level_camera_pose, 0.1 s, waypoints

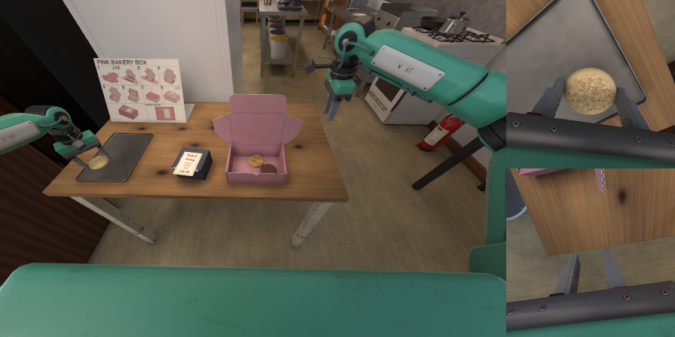R 255 328 497, 6 100 -1, 3 1 100, 30. L -630 519 449, 0 100 1, -71 0 -70, 69. Base. Camera 577, 0 78 62, 100 0 0
R564582374506600499503501600030 L343630362500600501429500430069 B500500500

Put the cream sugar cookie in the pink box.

R564582374506600499501501600030 L361623360500600501436501423066
